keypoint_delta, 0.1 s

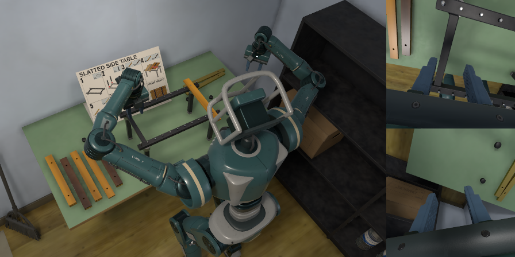R 367 1143 1188, 0 100 1, -93 0 36, 42. L -159 1132 886, 0 100 -1, 85 0 53, 42. Base. Camera 1416, 6 81 59, 100 -7 0

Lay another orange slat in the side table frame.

R500500500500500500500500500 L441524473500500502501501501
